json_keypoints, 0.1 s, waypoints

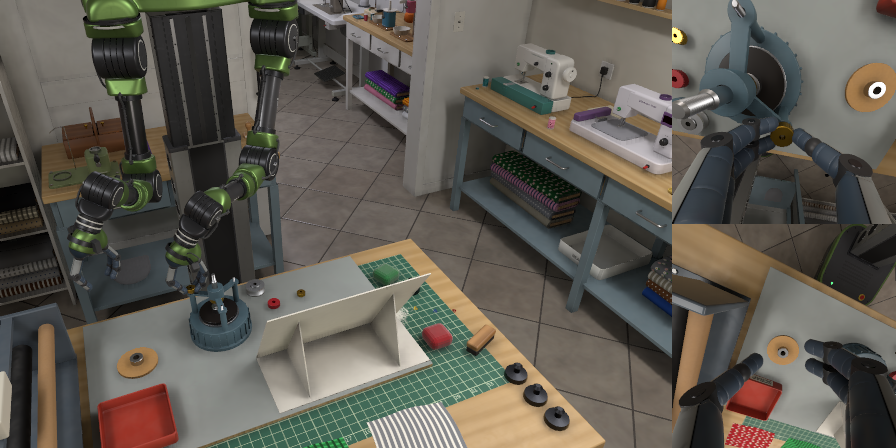R 451 -411 1085, -1 0 -100, -47 88 1, 45, tips 0 -32 145, 12 30 146, -12 30 146. L 477 -200 1002, -1 1 -100, 11 -99 -1, 14, tips 0 17 145, 12 -15 146, -12 -15 146. Base. Camera 1696 -335 1971, -76 35 -55, 42 91 0
{"right": {"points": [452.0, -411.1, 1205.1, 466.0, -439.2, 1084.8, 435.7, -381.8, 1085.3], "thumb": [0.0, -31.6, 145.3], "index": [11.5, 30.4, 146.3], "middle": [-11.5, 30.4, 146.3]}, "left": {"points": [477.7, -200.8, 1122.0, 478.6, -216.8, 1001.9, 475.0, -182.5, 1002.2], "thumb": [0.0, 16.7, 144.5], "index": [11.5, -14.6, 145.9], "middle": [-11.5, -15.3, 146.1]}, "base": [0.0, 0.0, 0.000]}

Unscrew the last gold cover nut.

{"right": {"points": [451.9, -410.4, 1205.3, 466.0, -438.7, 1085.1, 435.6, -381.1, 1085.6], "thumb": [0.0, -31.8, 145.3], "index": [11.5, 30.5, 146.0], "middle": [-11.5, 30.5, 146.0]}, "left": {"points": [477.1, -199.4, 1122.1, 482.8, -207.8, 1002.1, 472.0, -191.0, 1002.1], "thumb": [0.0, 7.7, 141.0], "index": [11.5, -8.5, 143.8], "middle": [-11.5, -8.7, 144.1]}, "base": [0.0, -0.1, 0.000]}
